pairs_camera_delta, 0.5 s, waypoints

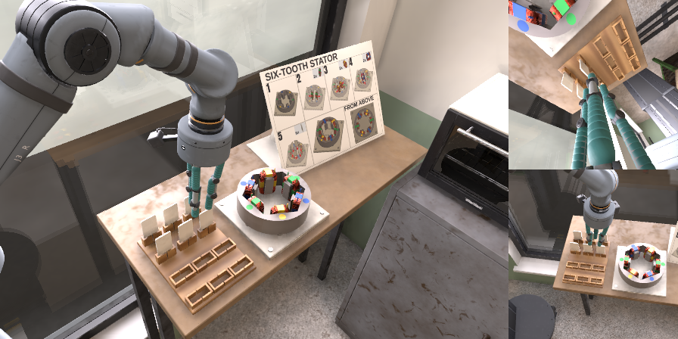R -118 74 804, -15 78 61, 72 51 -47, 27. Base. Camera 727, 6 -74 -67

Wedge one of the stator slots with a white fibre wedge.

position x=-21 y=+12 z=-15 rotation rx=-2.3 ry=+2.6 rz=+3.5 grip=-1 | base forward=+0 left=+0 turn_left=+0.0
